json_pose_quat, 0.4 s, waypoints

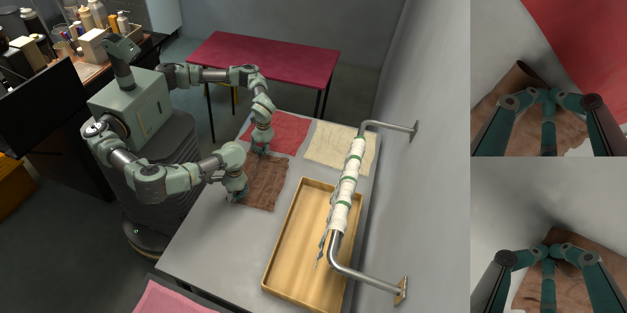R 521 -120 802, 0 0 -100, 0 100 0, 2, tips 0 -9 145, 8 5 146, -8 4 145. L 530 146 802, 0 0 -100, 19 98 0, 0, tips 0 9 145, 6 -4 145, -5 -3 144. Base. Camera 839 -732 1769, -31 61 -73, 91 41 -4
{"right": {"position": [0.521, -0.120, 0.802], "rotation": [0.001, 0.001, -1.000, 0.002], "gripper": 0.002, "thumb": [0.000, -0.009, 0.145], "index": [0.008, 0.005, 0.146], "middle": [-0.008, 0.004, 0.145]}, "left": {"position": [0.530, 0.146, 0.802], "rotation": [0.001, 0.097, 0.995, 0.000], "gripper": 0.000, "thumb": [0.000, 0.009, 0.145], "index": [0.006, -0.004, 0.145], "middle": [-0.005, -0.003, 0.144]}, "base": [0.000, 0.000, 0.000]}

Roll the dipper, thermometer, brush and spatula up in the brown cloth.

{"right": {"position": [0.520, -0.124, 0.804], "gripper": 0.015, "thumb": [0.000, -0.020, 0.146], "index": [0.016, 0.010, 0.146], "middle": [-0.017, 0.010, 0.146]}, "left": {"position": [0.531, 0.149, 0.804], "rotation": [0.001, 0.098, 0.995, 0.000], "gripper": 0.014, "thumb": [0.000, 0.020, 0.146], "index": [0.017, -0.010, 0.146], "middle": [-0.016, -0.010, 0.146]}}
